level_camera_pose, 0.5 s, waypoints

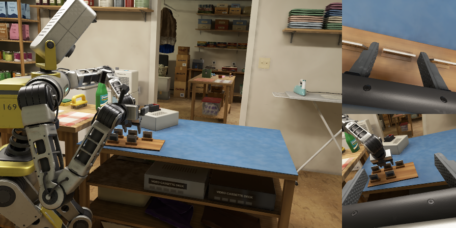R -137 234 1084, 19 7 98, 98 -1 -19, 110. L -180 442 1492, 9 82 56, 99 0 -15, 65. Base. Camera 1280, 1 22 97, 100 -5 0
R466558521519507598598499481110 L455611623509582556599500485065 B500500500

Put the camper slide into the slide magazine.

L455611623509582556599500485047
